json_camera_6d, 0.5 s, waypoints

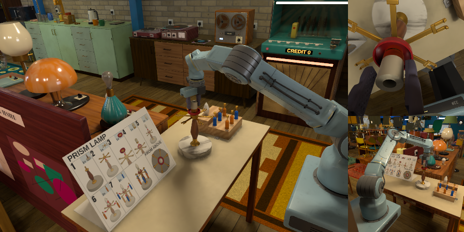R 106 -58 1187, 6 88 47, 85 -30 44, 41. Camera 760, -6 -88 -47
{"arm": {"position": [0.106, -0.058, 1.187], "rotation": [-0.528, -0.369, 0.764, 0.847, -0.296, 0.442], "gripper": 0.041}}

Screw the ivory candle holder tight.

{"arm": {"position": [0.091, -0.062, 1.195], "rotation": [-0.997, 0.038, 0.067, 0.041, -0.474, 0.880], "gripper": 0.041}}
